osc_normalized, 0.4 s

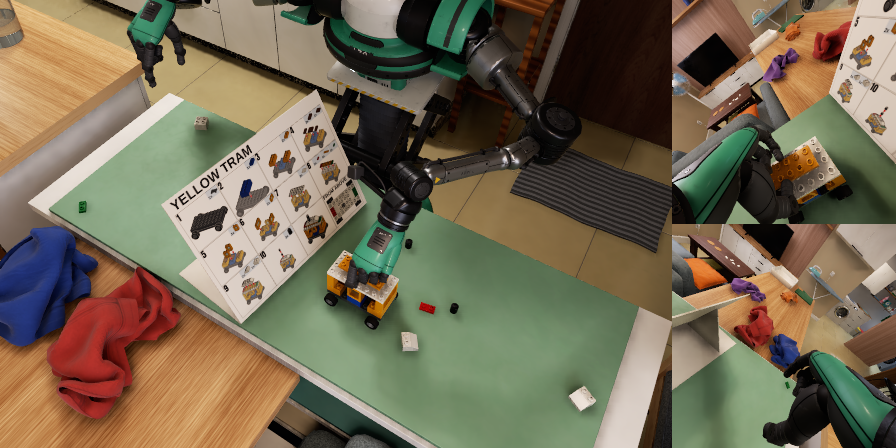R 499 -247 335, 0 0 -100, 100 2 0, 47, tips 15 4 124, 15 89 125, 6 43 74, -10 40 66, -21 39 59. L 584 280 117, -4 -8 -100, -100 0 4, 16, tips 16 -25 107, 18 -67 108, 6 -45 63, -10 -43 56, -22 -41 51. Base. Camera 1110 548 1017, -53 -33 -78, -53 84 0

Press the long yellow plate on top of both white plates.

[0.000, 0.000, 0.000, 0.000, 0.000, 0.000, 0.02, 0.000, 0.000, 0.000, 0.000, 0.000, 0.000, 0.000, 0.000, 0.000, 0.000, 0.000, 0.000, 0.000, 0.000, 0.000, 0.001, -0.002, -0.024, -0.008, -0.003, -0.001, 0.99, 0.000, 0.000, 0.000, 0.000, 0.000, 0.000, 0.000, 0.000, 0.000, 0.000, 0.000, 0.000, 0.000, 0.000, 0.000, 0.000, 0.000, 0.000]
